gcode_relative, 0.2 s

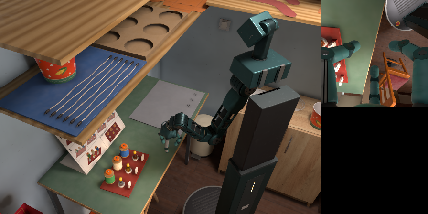R 163 349 1024, 0 0 -100, -92 -39 0, 60, tips 0 -39 153, 33 19 152, -33 19 152. Base. Camera -770 818 2223, 68 -31 -66, -40 -92 1

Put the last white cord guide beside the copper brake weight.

M2
